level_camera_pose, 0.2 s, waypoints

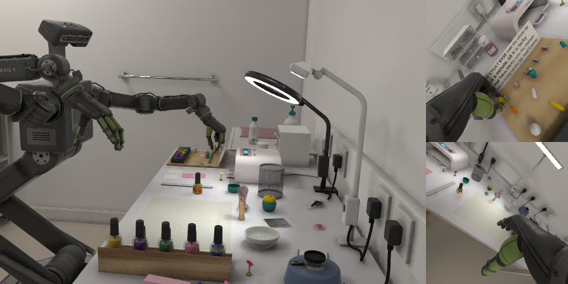R -296 252 1116, 0 100 0, 100 0 -9, 96, tips 15 -12 123, 21 106 124, 4 106 125, -13 107 122, -28 104 102. L 23 423 1866, 0 100 2, -91 -1 42, 2, tips 15 -34 124, 17 -59 126, 6 -43 71, -10 -40 63, -21 -40 57. Base. Camera 455, 1 21 98, 100 -3 0
R426563529500600500600500491096t500500500i500500500m500500500r500500500l500500500 L506606716500600502409499542002t500500500i500500500m500500500r500500500l500500500 B500500500

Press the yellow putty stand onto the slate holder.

L506600716500600501409499542000t502483494i503518493m500500497r500500498l500500499
